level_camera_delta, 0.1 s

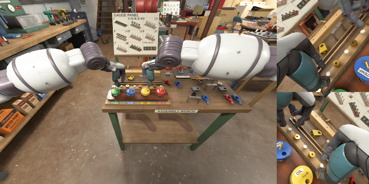R 54 364 478, -2 100 4, -38 -4 93, 10, tips 22 36 153, 24 77 154, 8 54 92. L -114 389 508, 1 100 6, -42 6 -91, 12, tips 21 -35 153, 23 -80 155, 8 -54 93. Base. Head 0 43. Camera 447, 0 68 73, 100 0 0

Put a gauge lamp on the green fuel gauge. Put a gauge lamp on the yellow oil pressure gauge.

R502500508500493500499t500502500i500500500m500500501 L500500500500500500499t500500500i500500500m500500500 B500500500
